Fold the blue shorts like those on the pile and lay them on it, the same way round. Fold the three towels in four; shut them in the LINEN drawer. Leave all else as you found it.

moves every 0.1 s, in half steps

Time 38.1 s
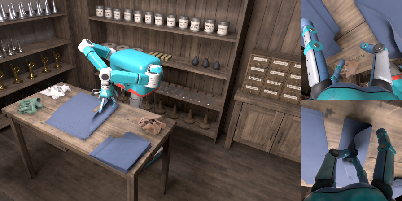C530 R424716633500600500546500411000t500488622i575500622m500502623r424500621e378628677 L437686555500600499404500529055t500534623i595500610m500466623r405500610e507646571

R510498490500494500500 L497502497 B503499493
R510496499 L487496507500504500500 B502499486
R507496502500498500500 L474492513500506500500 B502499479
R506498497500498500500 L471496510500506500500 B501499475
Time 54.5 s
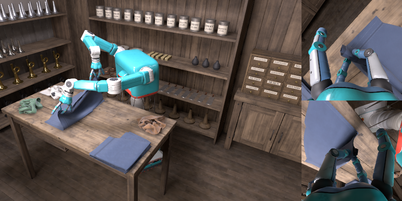C530 R399683660500600500586500448000t500488622i575500622m500502623r424500621e371623726 L354710570462589476419480555001t500511622i575500622m500497625r418500618e447659573

R512498483500492500500 L538500464497492500500 B502490475
R513498479500492500500 L544500459499490501500 B502489477
R515496478500490500500e511498476 L549498456499490501500 B502488476
R516496479500490500500 L548498458497490500500 B502487476
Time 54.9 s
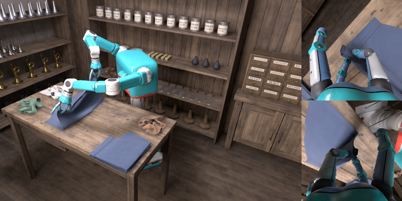C530 R399683660500600500585500448000t500488622i575500622m500502623r424500621e375623728 L354710570462589477419480555001t500511622i575500622m500497625r418500618e445658567

R515496481500490500500 L547500459497490500500 B501486476
R515498481501490501500 L547502459497490500500 B501485476
R516496479501490501500 L547500459497490500500 B502484474
R515496481500490500500 L544498462497490500500 B502483476
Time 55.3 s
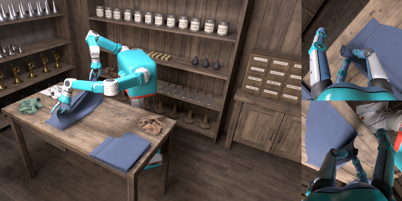C530 R399683661500600500585500447000t500488622i575500622m500502623r424500621e379624730 L353710571462590477420480556001t500511622i575500622m500497625r418500618e443657563

R511498479500490500500 L544500456497490500500 B501481480
R516498476500490500500 L550500453497490500500 B501481479
R519496479500490500500 L549498459496490501500 B501480477
R513496485500492500500 L541500464496490501500 B501479479
